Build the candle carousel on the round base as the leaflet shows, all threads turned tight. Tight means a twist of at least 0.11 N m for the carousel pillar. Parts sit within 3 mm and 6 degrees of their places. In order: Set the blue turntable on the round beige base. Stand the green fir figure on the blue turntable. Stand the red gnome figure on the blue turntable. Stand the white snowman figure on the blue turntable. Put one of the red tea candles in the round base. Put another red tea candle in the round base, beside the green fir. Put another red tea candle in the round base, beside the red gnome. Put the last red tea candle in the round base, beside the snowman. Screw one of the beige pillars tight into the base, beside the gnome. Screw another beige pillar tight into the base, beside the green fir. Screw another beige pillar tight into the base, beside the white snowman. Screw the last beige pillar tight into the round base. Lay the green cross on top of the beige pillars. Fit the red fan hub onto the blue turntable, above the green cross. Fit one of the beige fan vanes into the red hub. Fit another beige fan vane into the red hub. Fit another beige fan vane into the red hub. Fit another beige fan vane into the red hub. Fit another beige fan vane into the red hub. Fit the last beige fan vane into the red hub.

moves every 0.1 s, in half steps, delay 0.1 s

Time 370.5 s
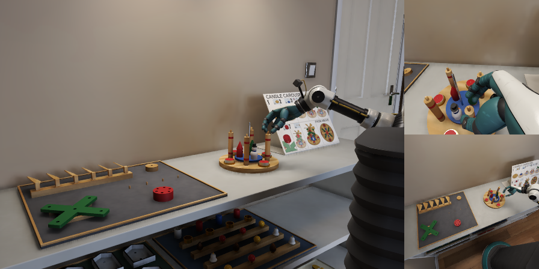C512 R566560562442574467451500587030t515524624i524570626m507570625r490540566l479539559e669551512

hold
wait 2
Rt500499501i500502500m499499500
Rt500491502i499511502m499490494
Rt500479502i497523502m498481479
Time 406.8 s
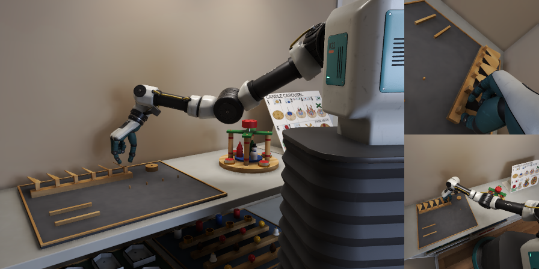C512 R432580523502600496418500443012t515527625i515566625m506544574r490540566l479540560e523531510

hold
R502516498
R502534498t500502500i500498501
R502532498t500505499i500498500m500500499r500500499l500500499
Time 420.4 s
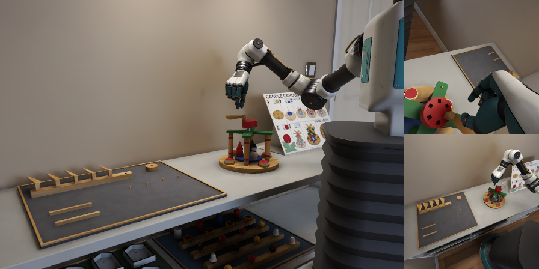C512 R535538567498600498452498412012t515527624i515566626m506543574r490540566l479539559e611526567

R494496496 B535541500
B539545500
B542549500
R498500500 B543551500
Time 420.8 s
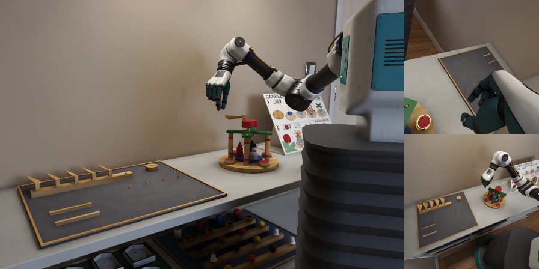C512 R515538553499600498452498412012t515527624i515566626m506543574r490540566l479539559e592526554

B545553500
B544551500
B543550500
B539546500
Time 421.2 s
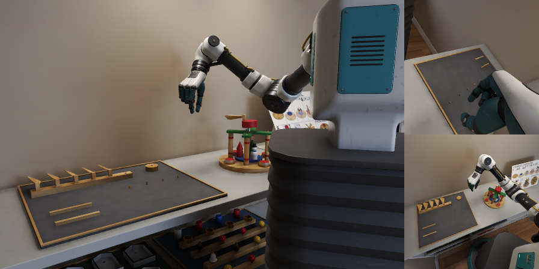C512 R490538536499600498452498412012t515527624i515566626m506543574r490540566l479539559e568526538

B535542500
B531536500
B525529500
B519522500
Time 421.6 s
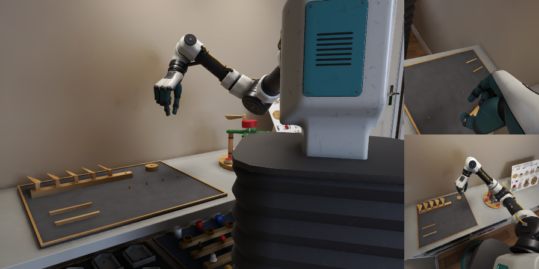C512 R474538525499600498452498412012t515527624i515566626m506543574r490540566l479539559e550526525

B511514500
hold
hold
hold
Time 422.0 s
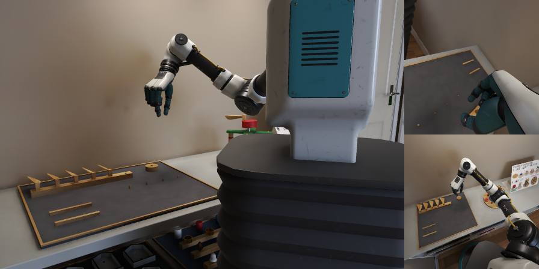C512 R467538520499600498452498412012t515527624i515566626m506543574r490540566l479539559e543525520

hold
hold
hold
hold
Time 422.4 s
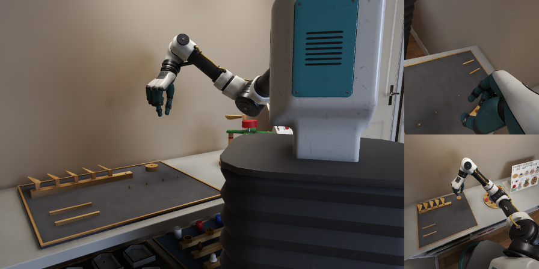C512 R467538520499600498452498412012t515527624i515566626m506543574r490540566l479539559e542526520

hold
hold
hold
hold
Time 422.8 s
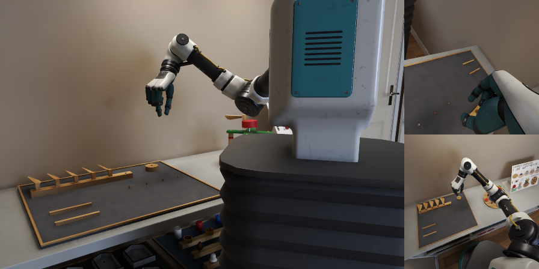C512 R467538520499600498452498412012t515527624i515566626m506543574r490540566l479539559e542526520

R476518493500506500500
R449540490500514498500
R425562488500522498500
R415570488500524498500
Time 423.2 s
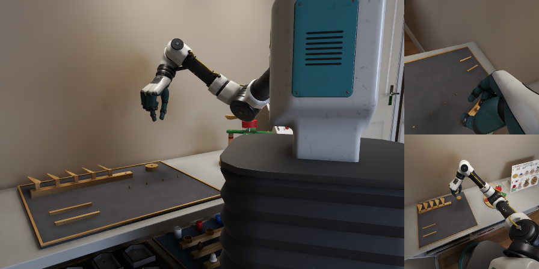C512 R461543520500600498447498415012t515527624i515566626m506543574r490540566l479539559e538530516

R411574488500526500500
R411574488500526498500
R411574488502526500500
R411576488502526500500
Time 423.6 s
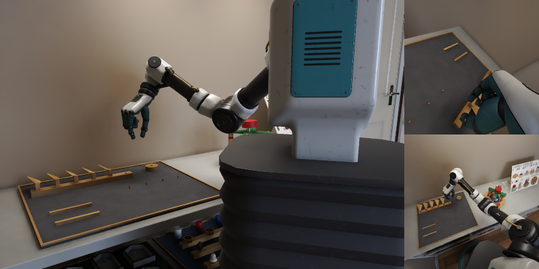C512 R443559518501600496433498426012t515527624i515566626m506543574r490540566l479539559e523537503

R411576488502526500500
R413574488502526500500
R427566490502522500500
R448552493502516500500
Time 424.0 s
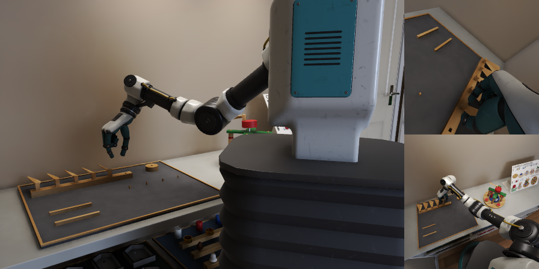C512 R426574516502600496421499439012t515527624i515566626m506543574r490540566l479539559e509537492

R472528497
R490508498502504502500
hold
hold
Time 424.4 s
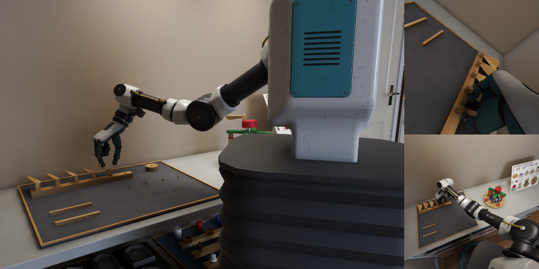C512 R420580515502600496418499443012t515527624i515566626m506543574r490540566l479539559e503533488

R502516498
R502532496502502500500i500498499
R502530496t500504499i501494498m500500499r500500499l500500499
R502514498502500502500t500502500i500499500m501500500l500499500
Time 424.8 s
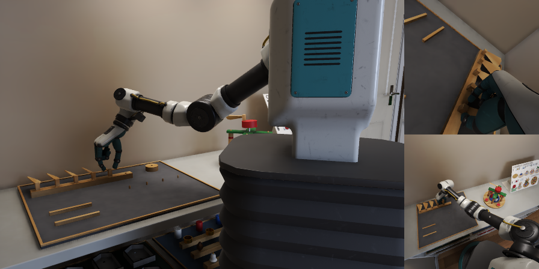C512 R421585515502600497417500444011t515528624i515564625m506543574r490540566l479539559e503534488

Rt500503500i500498500m500500499l500500499
Rt500503499i500497499m500500497r500500497l500500498
Rt500504499i500495499l501500497
Rt499500500i499500500m500500501r500500501l500500501
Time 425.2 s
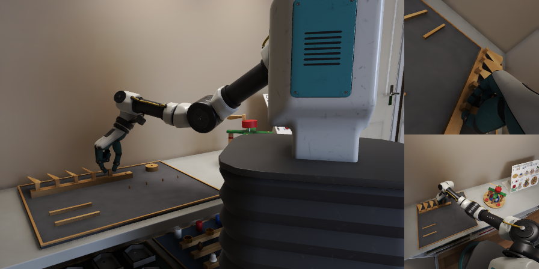C512 R421586515501600497418499443005t516532623i516560624m506543572r491540564l479539558e504535488

Rt500502500i500499500m500500501r499500500l500501500
Rt500501501i500499501m500500503r499500503l500500502
Rt500502501
Rt500502501i500498501
R502496496t500504500i501496500l500500501
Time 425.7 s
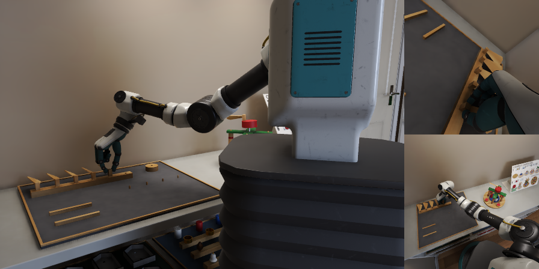C512 R421586515501600497418499443003t515533624i516559625m506543574r490540566l479539559e503535488

Rt500501499i500498499
Rt500504498i500496498m500500498r500500498l500500499
Rm500500497r500500497l501500497
Rt500505499m500500497
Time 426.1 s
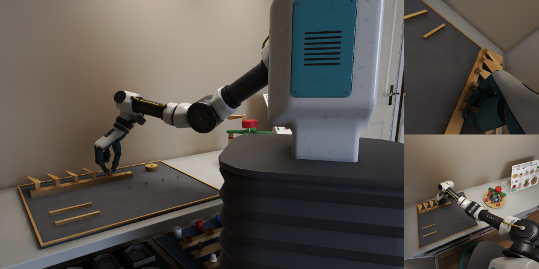C512 R421586515501600497418499443002t515534624i516558625m506543574r490540566l478539559e504535487

Rm500500497r500500497l501501498
Ri500496499m500500497l500501498
Rm500500497r500501498
hold
R502484498t501505499i501495499r500501498l500500499
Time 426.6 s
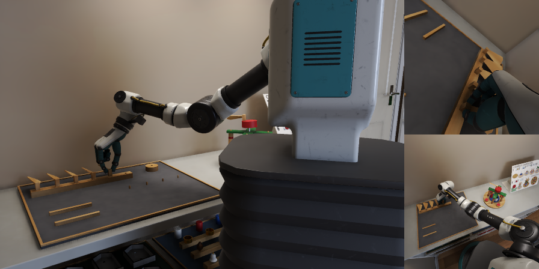C512 R421586515501600497418499443001t515534624i516558625m506544569r490540562l479540555e504535487

R502466498m500500499
R510444500
R524428503m500500499
R538416508
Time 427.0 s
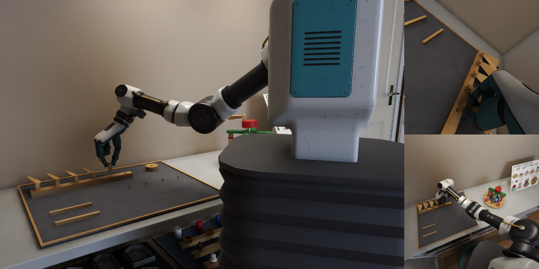C512 R421579515501600498418499443001t515535624i516558626m506544568r490541560l478540555e504535488

R551410514502502498500t500506498i500494498m500500499r500501499l501500499
R557408515
R561408515500504500500
R561408515
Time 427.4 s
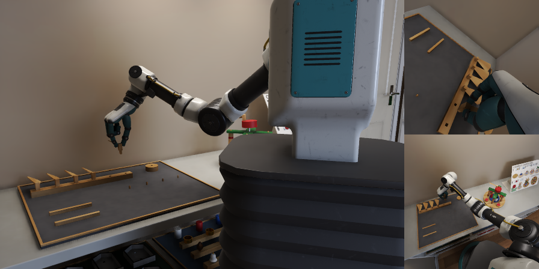C512 R430564518501600499417500444001t515535624i516558625m506544567r490542559l479540554e512538494

R561410515500502500500
R561408515500502500500
R561408515500502500500
R555416513500502500500
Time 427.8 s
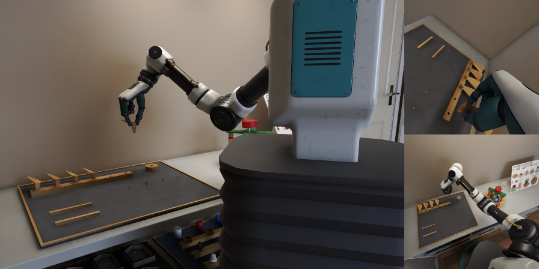C512 R443544522500600500416500446001t515535624i516558625m506544567r490542559l479540554e521536504

R547430510500502500500
R530452505
R514476501
hold
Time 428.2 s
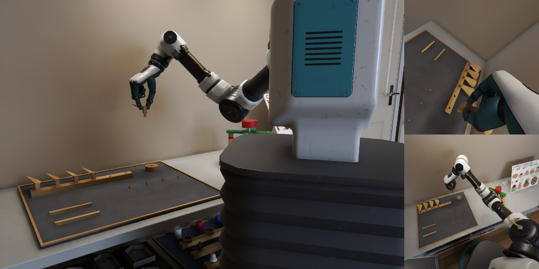C512 R451533524500600500415500447001t515535624i516558625m506544567r490542559l479540554e529530513

hold
R502496498
B500500499
B499498492
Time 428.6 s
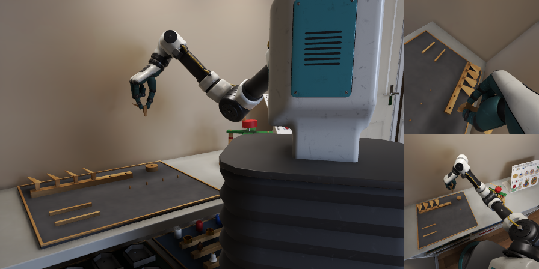C512 R451533524500600500415500447001t515535624i516558625m506544567r490542559l479540554e529530513

B497493480
B494488465
B492484451
B490482441
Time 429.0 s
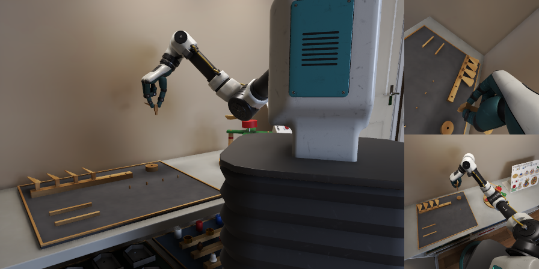C512 R459532531500600500412500452001t515535624i516558625m506544567r490542559l479540554e537529517

B489479432
B488477427
B487477426
B487477427
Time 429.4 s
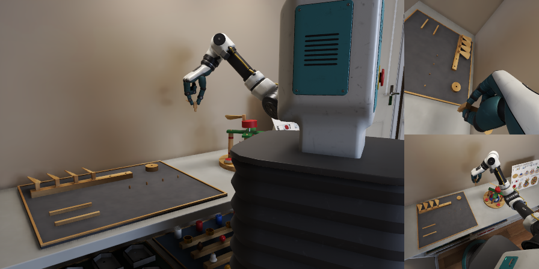C512 R498533557500600500404500472001t515535624i516558625m506544567r490542559l479540554e566529524

B488479431
R500496496502500500500 B490481439
R496496494 B492484449
B494488464
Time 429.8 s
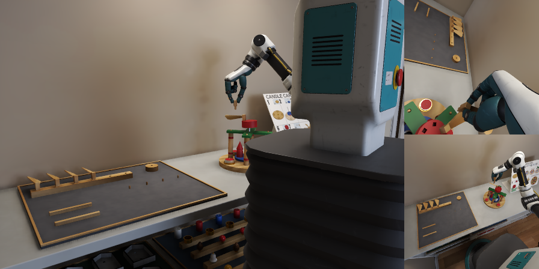C512 R536532571500600500400500491001t515535624i516558625m506544567r490542559l479540554e597530525

B496493478
hold
hold
hold
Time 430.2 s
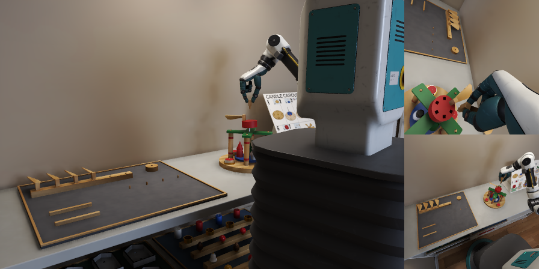C512 R547532573500600500400500497001t515535624i516558625m506544567r490542559l479540554e608530524

hold
Rt501505499i501494498m500500499l500501500
hold
hold
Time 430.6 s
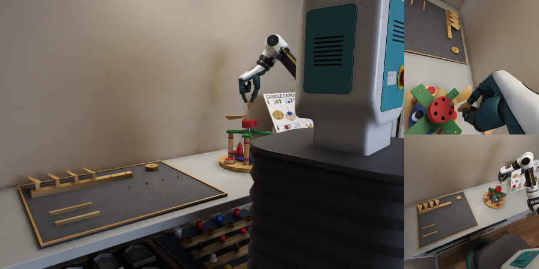C512 R547533573500600500400500497001t515534624i516557625m506544567r490542559l479541554e608530524

hold
R498516496500498502500
R498536496500496504500
R500548496500496504500
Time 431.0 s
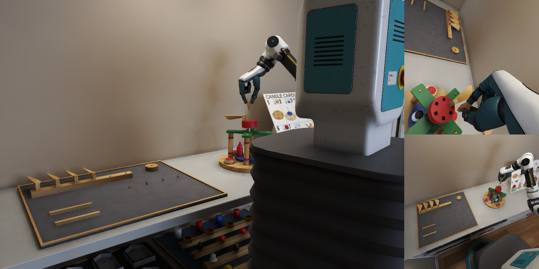C512 R546535573499600500400499496001t515534624i516557625m506544566r490542559l478541554e609530524

R500542496502496504500
R500524496
hold
R498498496
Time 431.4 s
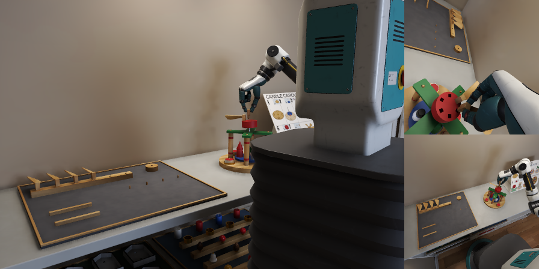C512 R546542573497600501400497494001t515534624i516557625m506544566r490542559l478541554e612533521

hold
hold
R498498498498500496500
R498500498496500492500
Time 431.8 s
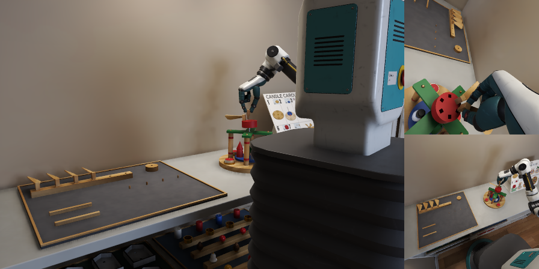C512 R546542573497600501400497494001t515534624i516557625m506544566r490542559l478541554e612534521

R496500498496502490500
R496500498496502490500
R498500498
R500500498500500496500
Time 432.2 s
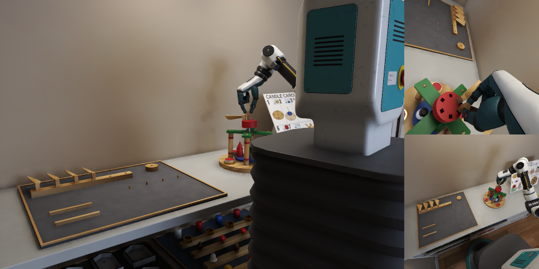C512 R546543573503600498400503495001t515534624i516557625m506544566r490542559l478541554e607534522

R502502498
R500502496
R500502496
R500502496
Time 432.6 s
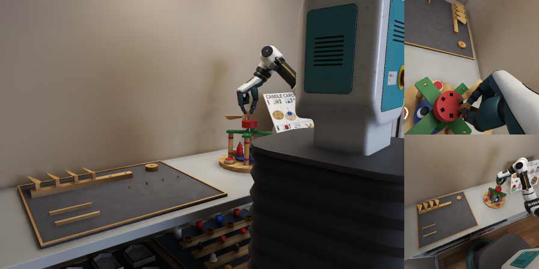C512 R546544573504600497400504495001t515534624i516557625m506544566r490542559l478541554e605534522

hold
hold
hold
R500500496
R500506496
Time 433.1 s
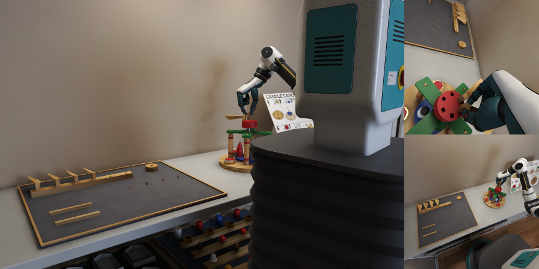C512 R546545573504600497400504495001t515534624i516557625m506544566r490542559l478541554e606535521

R500510496
R500508498t501505499i501497499
R500504498t500502500i500499500
Rt500499500i500501500
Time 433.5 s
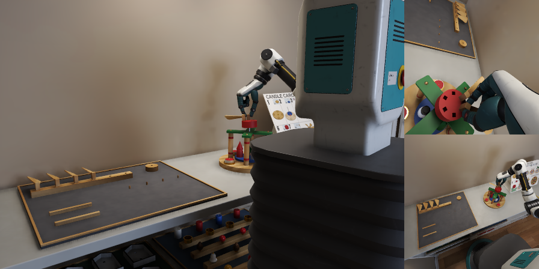C512 R546547573505600497400504495002t516534624i516558625m506544566r490542559l478541554e606535521

Rt500497500i499503500
Rt500497500
hold
hold
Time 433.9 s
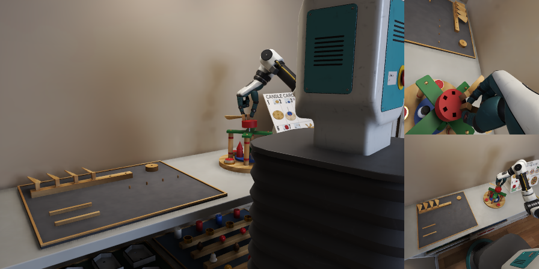C512 R546547573505600497400504495006t515531625i516560625m507544566r490542559l478541554e606536521

Ri500501500
Rt500497500i500504500m500500501r500500501l500500501
R500496500m500499503r500498503
R500494504i500504500m500500505r500498503l500500502
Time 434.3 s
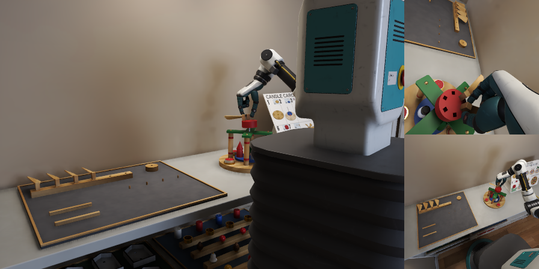C512 R546547573504600497400504495009t515529625i516562625m507544567r490542560l478541554e606536521

R498494506i499502500m500500505r500498503
R498492506m500500504r500500502l501498503
R498494502r500500502l501498503
Rm500500502r500500502l501499503
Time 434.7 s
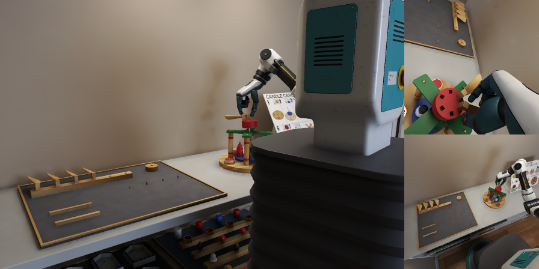C512 R546547575504600497400504495011t515528625i515565625m507543573r490540563l479540557e605535521

Rr500500502l500500502
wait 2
R500478498
R500460498t500499500i500501500
R500450498
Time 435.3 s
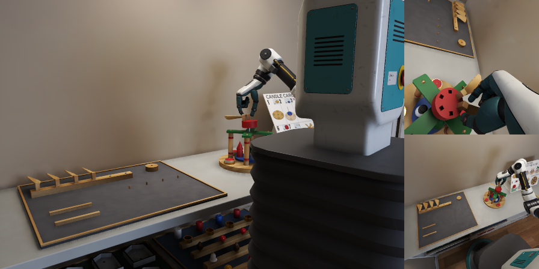C512 R546546575504600497400504495011t515528625i515565625m507543574r490540566l479539559e604534521

R500456496
R500470496
hold
hold
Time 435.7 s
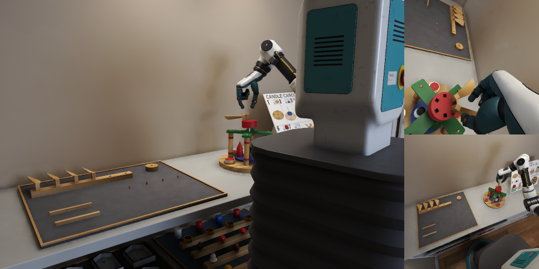C512 R546538575504600498400504495013t515527625i515566625m507543574r490540566l479539559e603531524

hold
B501502505
B503509518
B505517536
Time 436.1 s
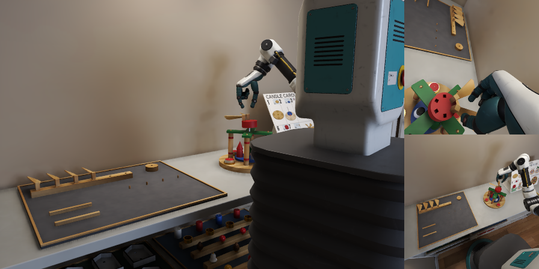C512 R545538575504600497400504495013t515527625i515566625m507543574r490540566l479539559e602531524

B506525551
B507529559
B508530561
B507526555
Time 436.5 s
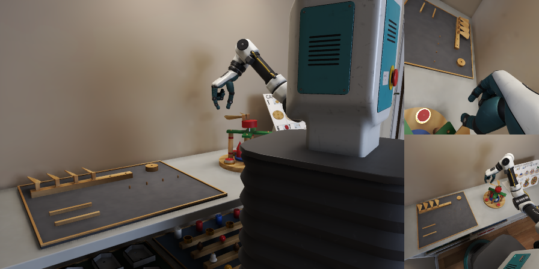C512 R520538567505600498402504483013t515527625i515566625m507543574r490540566l479539559e579531521

B506520543
B503512525
B502506512
B504507518
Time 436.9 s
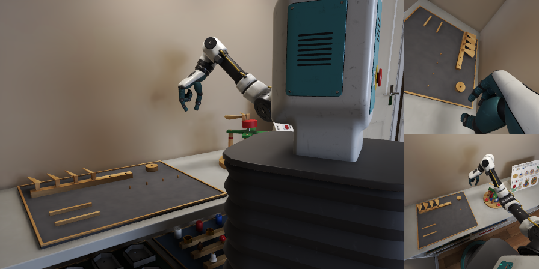C512 R489538551505600499405505468013t515527625i515566625m507543574r490540566l479539559e559531517

B509514535
B513521551
B515526559
B516527561
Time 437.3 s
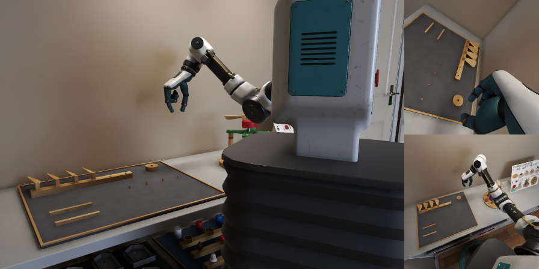C512 R477538545504600499408504462013t515527625i515566625m507543574r490540566l479539559e542531514

B514523554
R510496504 B510517542
B505510524
hold
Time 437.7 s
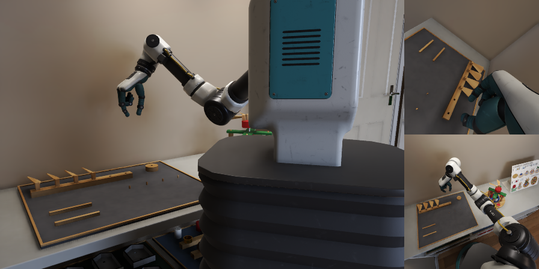C512 R440538519506600500416505445013t515527625i515566625m507543574r490540566l479539559e516531504

hold
hold
hold
hold
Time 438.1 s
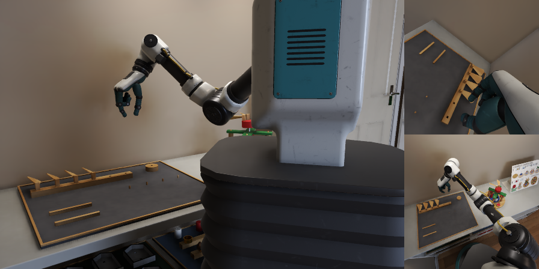C512 R440538519505600500417504445013t515527625i515566625m507543574r490540566l479539559e515531503

hold
hold
hold
hold
